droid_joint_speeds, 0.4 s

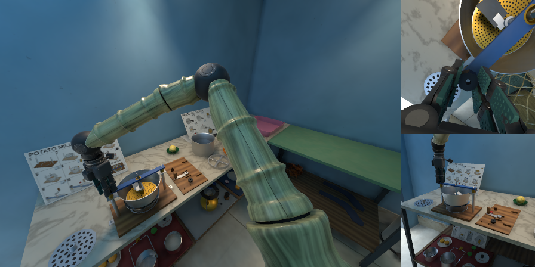R joints 126 13 55 100 125 63 121, 690 89 202, 0 0 -100, -80 -60 0, 27. Torso joints 576. Camera 129 -47 675, 77 -46 -45, -51 -86 0

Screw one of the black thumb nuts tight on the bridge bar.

[0.09, -0.05, -0.12, 0.01, 0.12, -0.11, 0.69, 0.85, 0.000]
